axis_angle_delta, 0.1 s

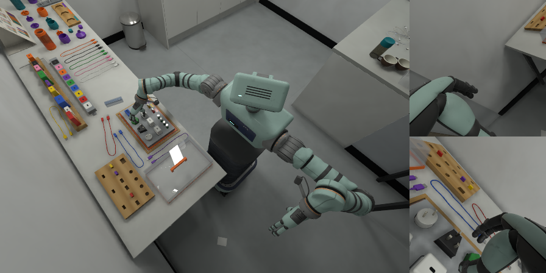R 439 -440 104, 0 1 -100, 100 -3 0, 41, tips 13 12 105, 20 67 106, 6 66 105. L 351 370 307, 0 0 -100, -100 0 0, 81, tips 13 10 103, 18 -89 104, 3 -90 105. Base. Camera 596 173 1019, -34 -28 -90, -72 69 6

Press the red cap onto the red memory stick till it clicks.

right position: 4.5 4.7 0.4; rotation: 0.69 -0.71 0.12 0.3; gripper: 4.2; thumb: 0.0 0.0 0.0; index: 0.0 0.0 0.0; middle: 0.0 0.0 0.0
left position: 0.1 0.0 -0.1; rotation: -0.88 0.30 -0.36 0.1
base: 0.0 0.0 0.0
